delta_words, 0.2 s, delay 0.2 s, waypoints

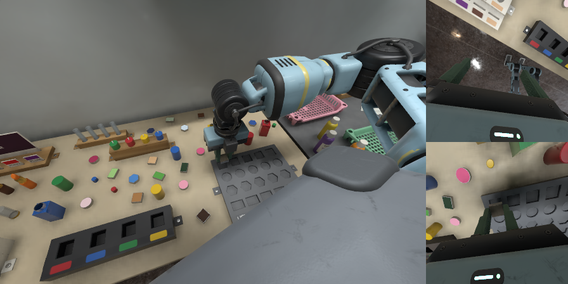R 33 420 295, -1 100 1, 95 1 30, 27. L -422 281 -99, 0 100 0, 85 0 53, 110. Base. Head -32 50. Camera 1260, 0 77 64, 100 0 0

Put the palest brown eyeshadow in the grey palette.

R left 3 down 10 near 2 tipaway 0 close 3 L right 0 tipaway 0 B499500500 E502500
